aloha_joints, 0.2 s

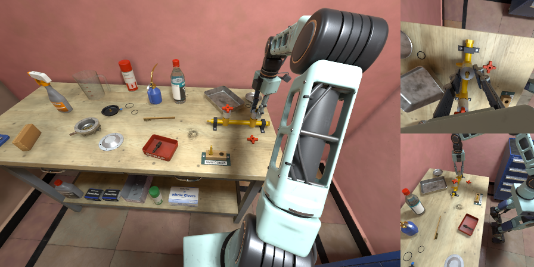R joints 26 37 10 78 -7 66 -118, 571 -191 104, 0 1 -100, -98 -22 0, 36. Torso joints 354. Camera 0 128 591, 68 -6 -73, -9 -100 0
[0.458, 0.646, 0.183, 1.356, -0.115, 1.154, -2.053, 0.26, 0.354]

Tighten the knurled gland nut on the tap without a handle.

[0.383, 0.639, 0.070, 1.360, -0.048, 1.147, -1.581, 0.00, 0.354]
